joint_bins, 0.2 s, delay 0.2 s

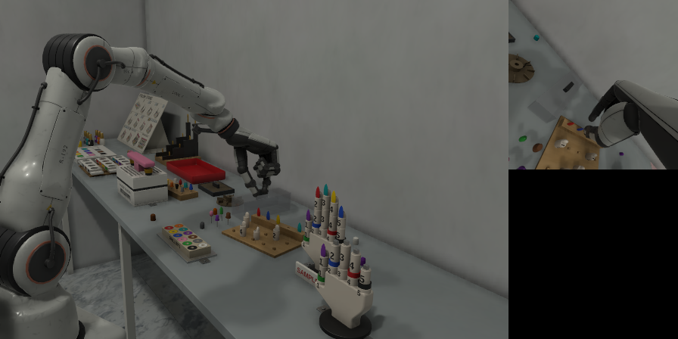R joints -2 18 93 -55 48 32, 727 -80 121, -4 -26 -96, 93 -37 6, 2, tips 21 49 177, 23 83 178, 9 62 106, -14 57 94, -30 56 85. Torso joints 353. Base. Camera -328 -705 508, 82 50 -26, 53 -85 2

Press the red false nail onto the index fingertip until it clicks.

127 130 129 126 126 132 4 128 128 128 128 128 128 128 128 128 128 128 128 128 128 128 128 128 128 128
